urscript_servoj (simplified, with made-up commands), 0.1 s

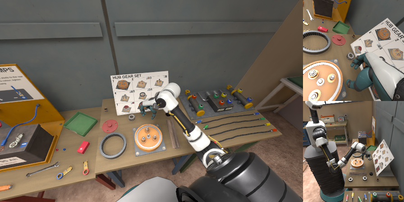R joints 11 32 123 49 -91 1, 439 -263 106, -12 10 -99, 90 43 -6, 41, tips 15 18 124, 24 75 126, 6 75 126, -10 40 66, -21 39 60. Torso joints 292. Base. Camera 99 -49 648, 57 -39 -72, -53 -85 4
servoj([0.1967, 0.5604, 2.1537, 0.8473, -1.5930, 0.0130])
rq_move(145)
set_thumb([0.015, 0.018, 0.124])
set_index([0.024, 0.075, 0.126])
set_middle([0.006, 0.075, 0.126])
set_ring([-0.010, 0.040, 0.066])
set_little([-0.021, 0.039, 0.060])
set_torso([0.292])
set_base([0.000, 0.000, 0.0000])

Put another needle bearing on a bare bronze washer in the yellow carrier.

servoj([0.1442, 0.6329, 2.1217, 0.7832, -1.4760, 0.1308])
rq_move(144)
set_thumb([0.015, 0.019, 0.124])
set_index([0.024, 0.075, 0.125])
set_little([-0.021, 0.039, 0.059])
